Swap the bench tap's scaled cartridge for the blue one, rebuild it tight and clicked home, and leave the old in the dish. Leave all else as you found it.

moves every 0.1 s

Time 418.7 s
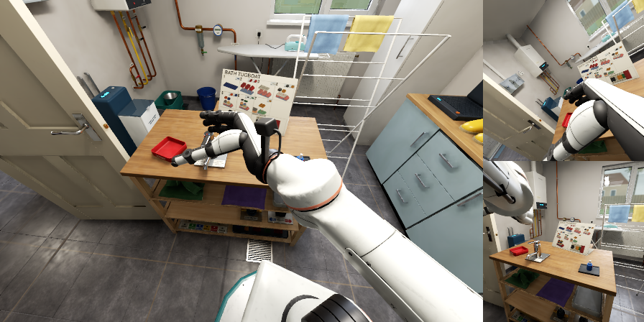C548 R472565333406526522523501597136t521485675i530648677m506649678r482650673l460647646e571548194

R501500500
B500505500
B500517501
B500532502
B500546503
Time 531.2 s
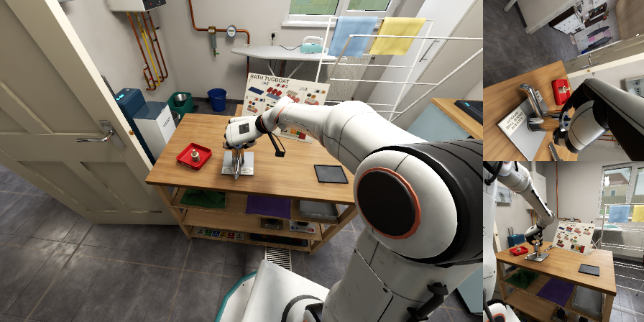C548 R496629392494586551400498491029t519532676i520601677m509564589r486561579l469559572e544534272

R500499501
R500497500
R501496500
R501495500
hold
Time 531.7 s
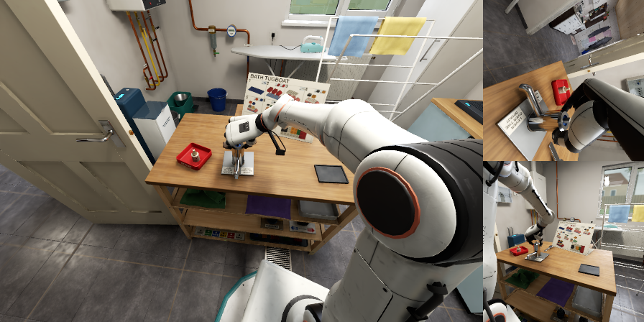C548 R497629392494586550400498490029t521532676i521601678m509564589r486561579l469559572e544534272

Rt503534490i505467490
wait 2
R500497499t501517496i502483496
Rt499500500i499500500
R501498499t500499500i500501500
R501499499t499499500i499502500
Rt500499500i500502500
Rt500498500i500502500
Rt499491500i500508500m500498506r500500504l501498505
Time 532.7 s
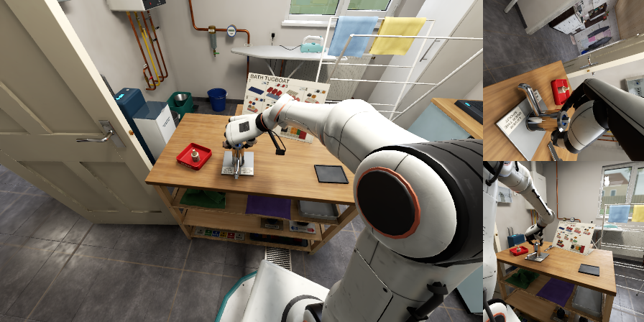C548 R497628392494586550400498490034t522529676i521605678m509564589r486561579l469559572e544534272

Rt500486500i500513500m500499508r500498505l500498504
Rt500489500i500510500m500500508r500497510l501497508
Rm500500508l501499504
R501498499m500499507r500500505
R501491501m500499506r500500503l501500502
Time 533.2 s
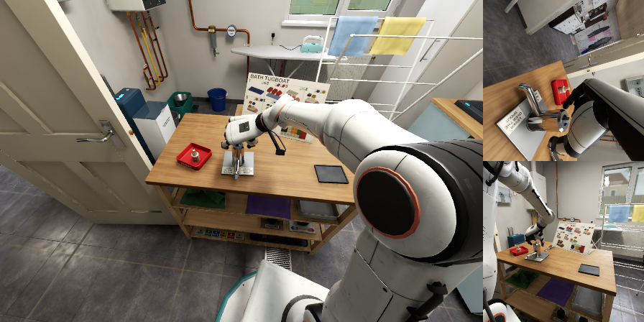C548 R497629392494586550400498490052t522516677i521616678m509563601r486558590l469556580e544534272

R502486507t500507500i500496500r500499504l501499505
R503488520502501499500t500506500i500495500
R504496532503501498500t500505500i500495500l500500503
R506506541505502498500t500504500i500495500
R507514545507503498500i500495500
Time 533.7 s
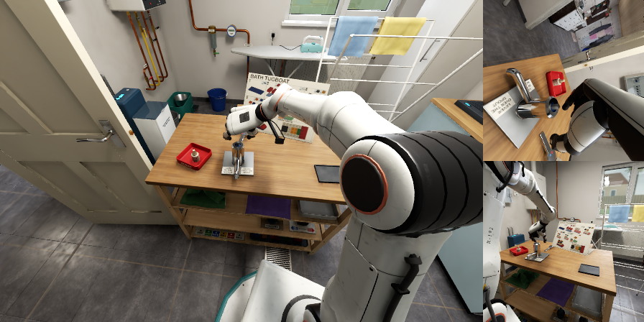C548 R498625405497584554400501492043t521522677i521611678m509562605r486557594l470555585e543537280

R507520546508503497500t500504500i500496500
R507522546508503497500t500505500i500495500r500500499l500500499
R507524545508502496500t499500500i500499500r500501500l501500500
R506524542508502497500t499500500
R505522537507503497500t500499500r500500501
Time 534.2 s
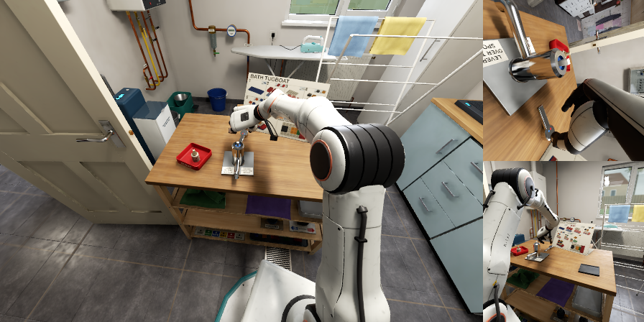C548 R502638431504578563400508497037t521526677i521606678m509562605r486557594l470555585e542549298

R505519530506502497500
R504513522505501498500
R503509514504501499500
hold
hold
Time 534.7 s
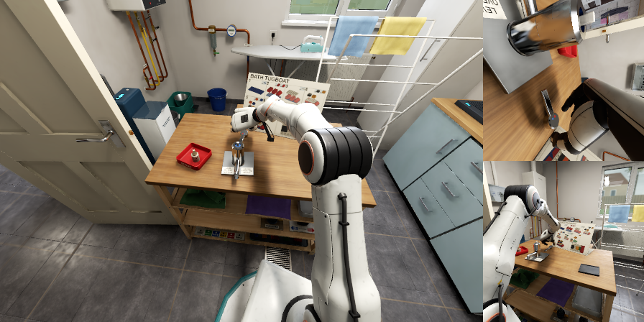C548 R504645442508574567401511500037t521526677i521607678m509562605r486557594l470555585e541556306

hold
R500499499501500500500
hold
hold
R502503503
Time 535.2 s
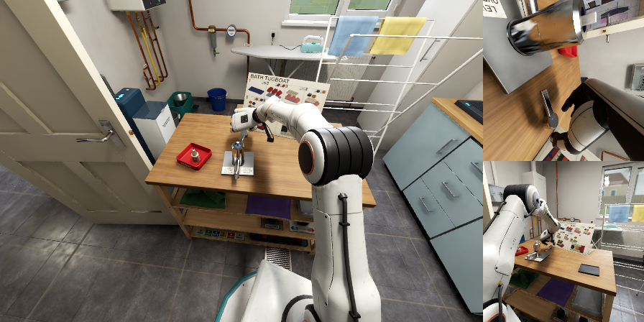C548 R504645442508573568401511500037t521526677i521607678m509562605r486557594l470555585e541556305

R502508508
R502514507500499500500
R501516502501499500500t500503500i500497500
R501514499t500505500i500495500
R500509498t500505500
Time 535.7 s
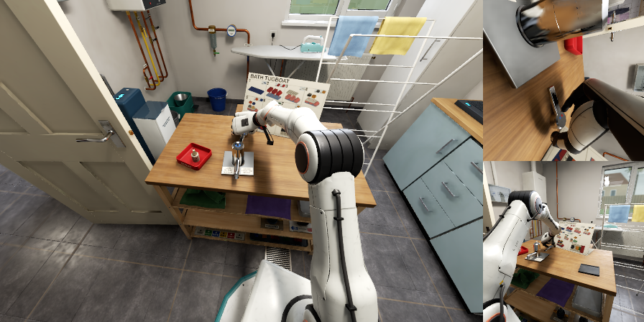C548 R504651445508573568401511499035t521527677i522605678m509562605r486557594l470555585e541560309

R500503498t500505500i500495500
Rt500504500i500495500
Rt500504500i500495500
Rt500503499i500496499r500500499
Rt501514497i501486497m500500497r500500496l500500497
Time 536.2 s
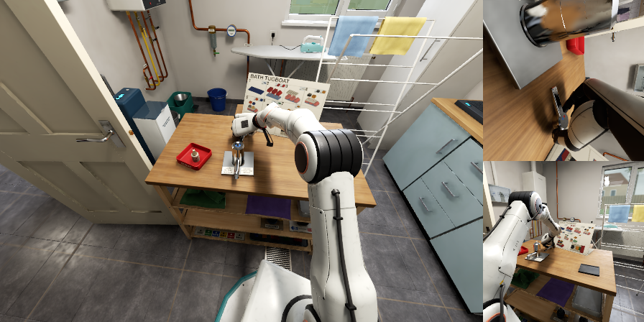C548 R504653445508573568401511500024t521534676i522598678m509562605r486557594l470555585e541560309

Rt502526493i503475493m500500495l500500496
Rt503533490i504468489r500500496l501500496
Rm500500495r500500496l501501496
Rt503532490i505468489m500500496r500500496
Rt502532490m500500496r500501496l501501497
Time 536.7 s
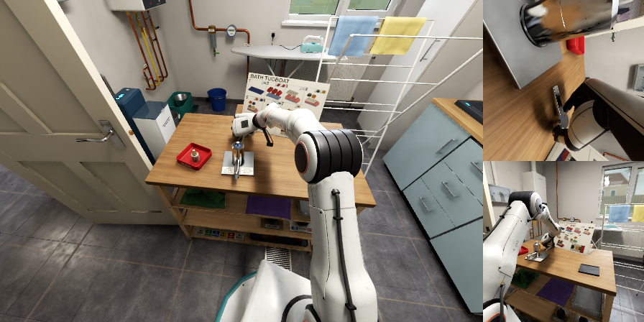C548 R504653445508573568401511499020t522538676i521595677m509562599r486557588l470556579e541560309

Rm500500496r500501496l500501497
Rm500500496r500501496l500501497
R500497499m500500496r499501496l500501497
R501491499500499500500m500501496r499501497l500501497
R501482497499499501500
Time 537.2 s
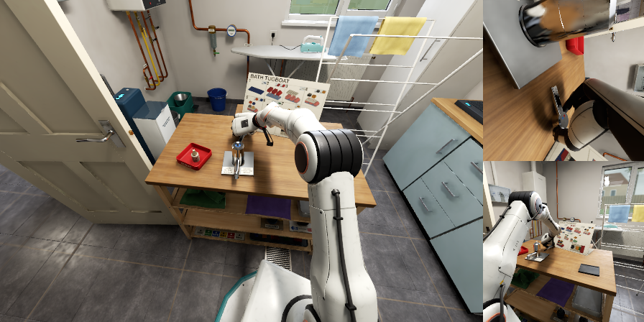C548 R504653445508573568401511499019t522538676i522595677m509562592r486558582l470558574e541560309

R501469493497498501500m500502498r500502498l500501498
R500460489495496501500
R498453481494495502500
R497452472493494502500m500500499r499502499
R496455464492494502500
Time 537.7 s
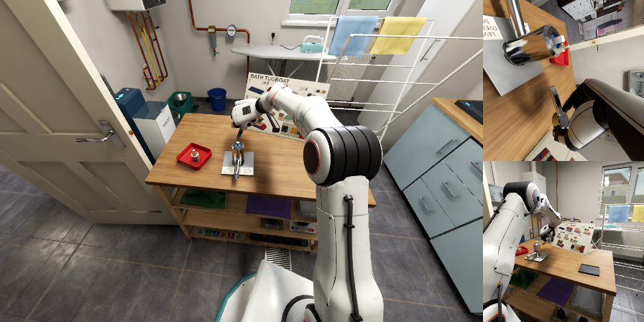C548 R503632436500578563401508491021t522538676i522595677m509564589r486560580l469559572e543553303

R496461459491494502500
R495466454491494501500
R495470450492494501500
R494476448491494501500
R494483448491493501500
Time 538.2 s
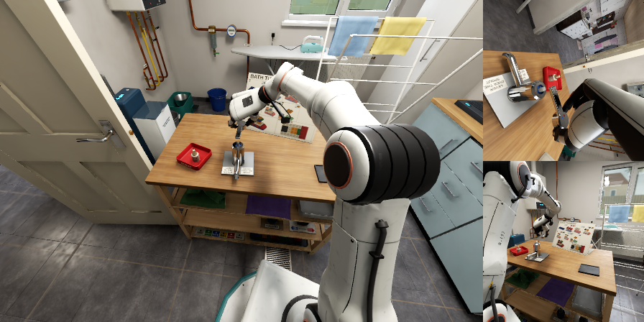C548 R500615412492585551402504479020t521538676i522595677m509564589r485561579l469559572e544542288

R493491451492494501500
R494497456493495500500
R496504468493496500500
R498509481495497500500
R499508492497498500500
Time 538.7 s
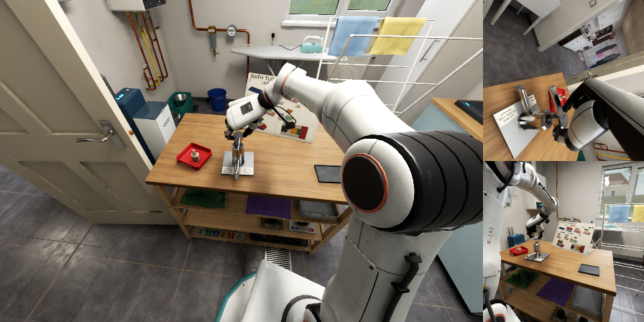C548 R497614393488590543404501471020t521538676i522595677m509564589r485561579l469559572e544537279

hold
hold
hold
R501500499497499501500
R501502500496499502500
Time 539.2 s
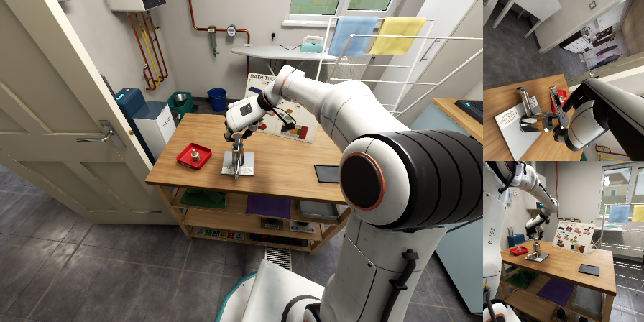C548 R496616392487591540405500470020t521538676i522595677m509564589r485561579l469559572e544537280

R501504500496499501500
R501504499498499501500
R501505499
R501507499500500500500
R500509499
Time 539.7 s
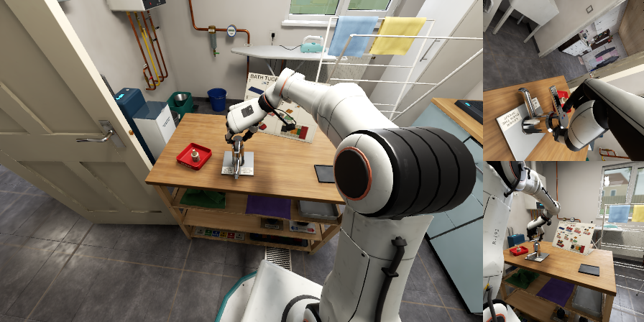C548 R497619392485592536405497468020t521538676i522595677m509564589r485561580l469559572e544539283

R500511498
R500512498
R501510498
R501510498t505531490
hold
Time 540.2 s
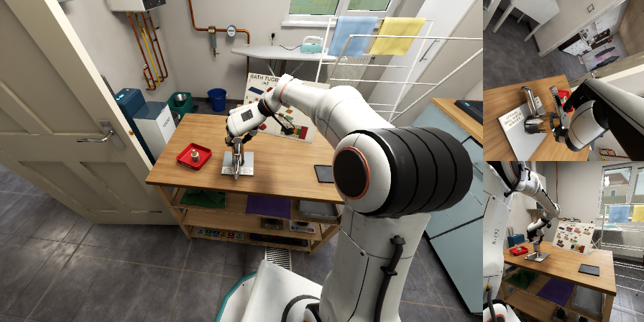C548 R496623392485592537405497469020t519538675i522596677m509564589r485561580l469559572e544539284

hold
R501505499t503516496i502483496
R501501499t500500501i500499500
R501500499t500499500i500501500
R501499500t500499500i500501500
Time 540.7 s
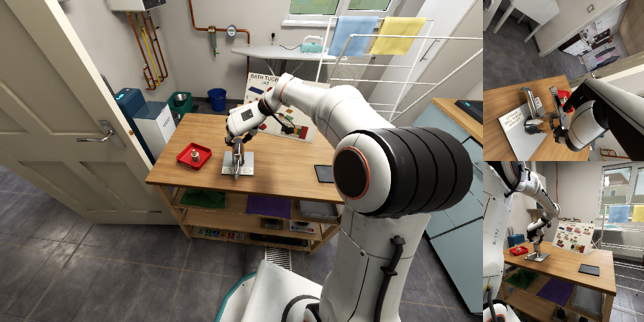C548 R497623392485592536405497468024t519536676i522598678m509564589r485561580l469559572e544539284

Rt500499500i500502500
Rt500498500i500502500
Rt501490500i500509500m500498506r500497504l501498505
R500499498t502487500i500512500m500497510r501496505l500498505
Rm500498512r500498509l501498508
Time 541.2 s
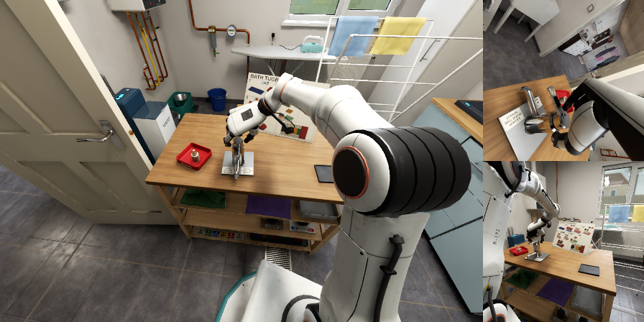C548 R496623392485592536405497468038t520525676i522608678m509561596r486558584l469557576e544539284

R500494499m500500509r500499505l501499506
R501487499m500501506r500500503l500500504
R504478500t501499501m500500504r500500503l500500502
R509472501r500500503l500500502
R519477504r500500503l501500502
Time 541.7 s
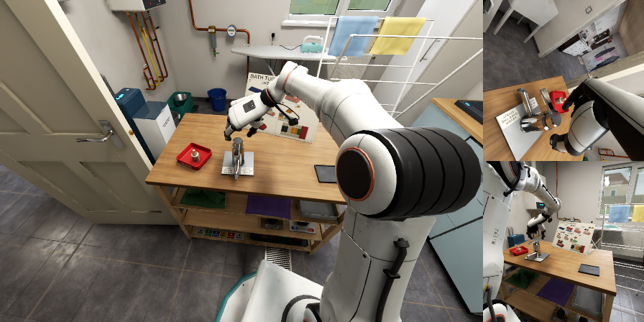C548 R499613393485592536405497468043t521522677i522611678m509561605r486557591l469556583e545539283

R528489507r500500503
R526501506l501499501
R517507504
R507510501l500499501
R502511499
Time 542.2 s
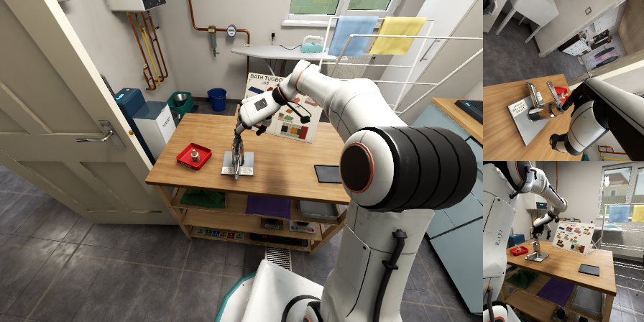C548 R508615396485592536405497468043t521521677i522611678m509561605r486557593l470555584e547540285

R501510498
R500510498
R501513499
R501517499i501501501
R501517500
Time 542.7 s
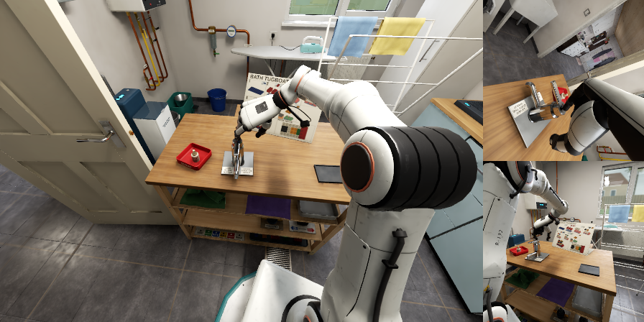C548 R508617396482591536405494468043t521521677i519610677m509561605r486557593l469555585e548540286

Ri503501502
Ri503502502
Ri504502502
hold
Ri504503502
Ri504503502
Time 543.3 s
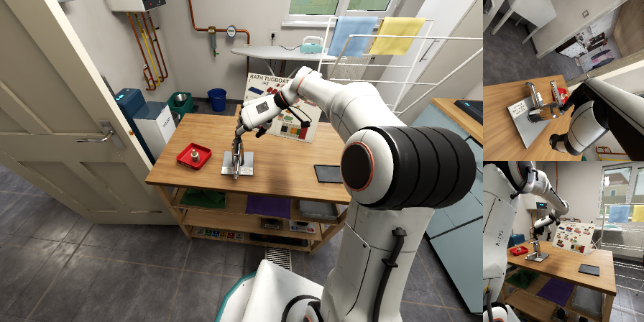C548 R508617396481591536405493468043t521521677i520610678m509561605r486557593l469555585e548540287

R500510500
R499502500t500501500i505503502
R497490493501500495500t500495500i505509501
R495477482502500496500t500492500i504514500
R493465469504500497500i500510499
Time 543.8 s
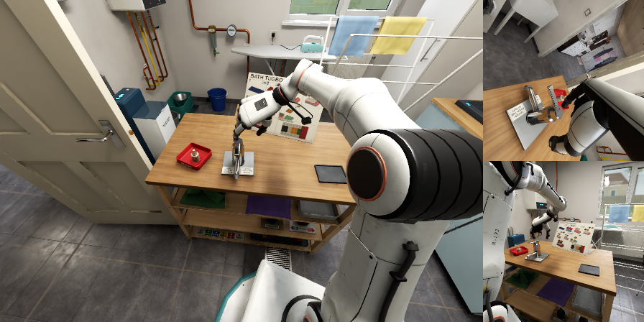C548 R507612392484592537405496468051t521518677i525619680m509561605r486557593l469555585e547538281

R492463460505500499500i497502499
R491467458504500500500i496497499
R491473461503500500500
R493479469
R496485477501500500500
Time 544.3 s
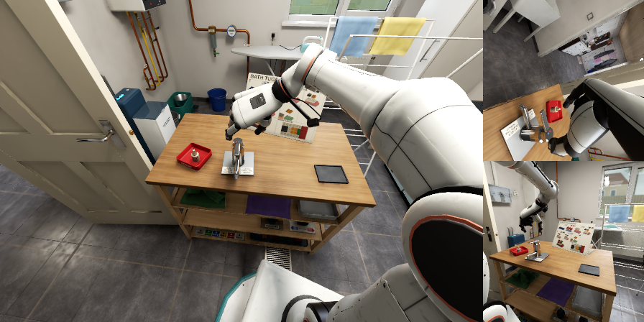C548 R502596372485588544405500469056t521513677i521620678m509561605r486557593l469555585e547530257

R498492487
hold
hold
hold
hold
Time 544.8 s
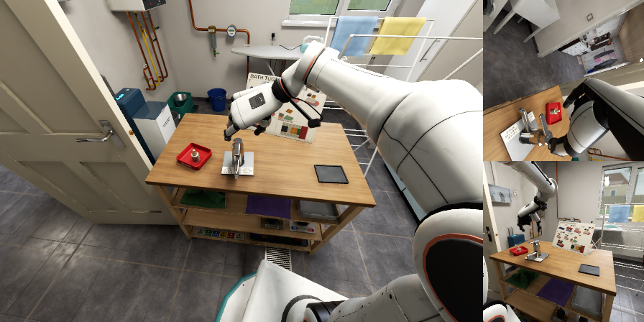C548 R502595370485588544405499469056t521513677i521620678m509561605r486557593l469555585e547530254

hold
hold
hold
hold
hold
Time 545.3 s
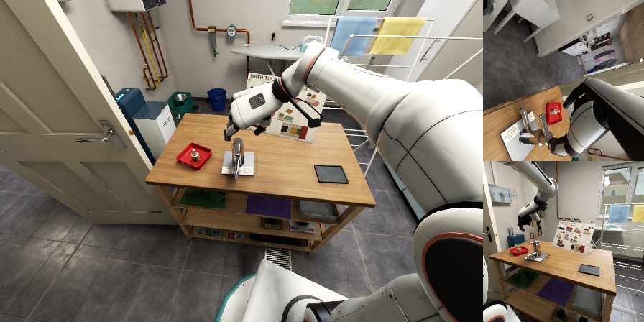C548 R502595370485589544405499469056t521513677i521620678m509561605r486557593l469555585e547530254

hold
hold
hold
hold
hold
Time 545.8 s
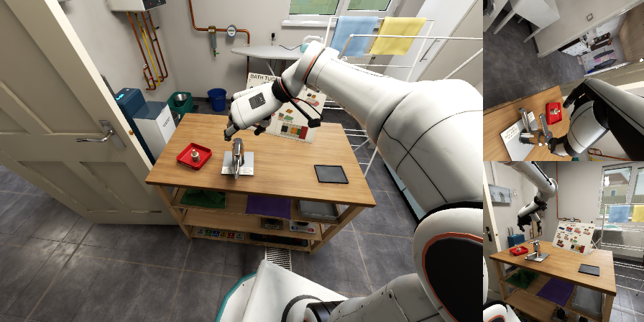C548 R502595370485589544405499469056t521513677i521620678m509561605r486557593l469555585e547530254

done
